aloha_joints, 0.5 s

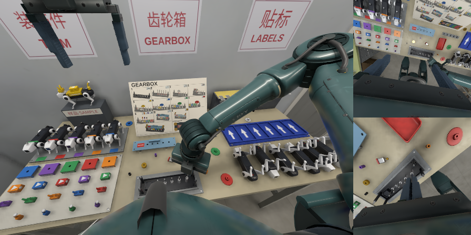R joints 108 24 -122 131 -93 61 -47, 293 -80 103, 0 0 -100, -51 -86 0, 4. L joints 147 26 -114 87 -41 98 -126, 400 119 462, 0 0 -100, 0 -100 0, 110. Torso joints 402. Base. Head -8 42. Camera 112 -12 537, 74 -10 -67, -14 -99 0
[2.563, 0.453, -1.998, 1.523, -0.717, 1.714, -2.206, 1.00, 1.892, 0.423, -2.131, 2.279, -1.619, 1.061, -0.825, 0.03, 0.402, 0.000, 0.000, 0.000, -0.139, 0.731]

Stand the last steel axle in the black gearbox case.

[2.563, 0.454, -1.998, 1.523, -0.717, 1.714, -2.206, 1.00, 1.872, 0.410, -2.140, 2.267, -1.641, 1.056, -0.820, 0.00, 0.402, 0.000, 0.000, 0.000, -0.140, 0.729]
